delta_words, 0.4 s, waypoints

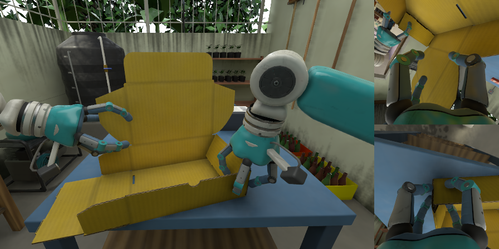R 116 237 281, -7 98 16, -85 -14 51, 37, tips 0 -19 120, 30 0 121, 0 32 122, -17 0 120. L -145 156 332, 82 39 42, -42 91 -2, 64, tips 0 39 123, 39 0 124, 0 -39 123, -39 0 123. Base. Head 0 22. Camera 277, 0 38 93, 100 0 0

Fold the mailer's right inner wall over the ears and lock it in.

R right 0 tipaway 0 close 18t500508497i486500496m500481494r517500492 L right 0 open 1t500501500i500500500m500500500r501500501 B500500500 E499500
